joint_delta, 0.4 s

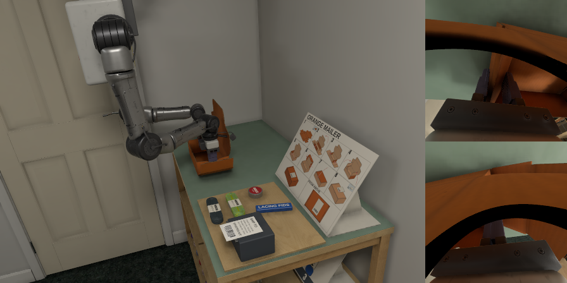R joints 0 4 -32 93 4 -90 33, 344 -73 73, 1 0 -100, -2 -100 0, 0. L joints -8 -4 -7 93 -2 -86 6, 341 154 50, 0 -4 -100, -1 -100 4, 27. Torso joints 672. Base. Camera 106 -1311 727, 18 89 -41, 97 -24 -10

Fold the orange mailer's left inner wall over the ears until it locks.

R499501500490500509499501 L508503493443477545512487 T499 B500500500
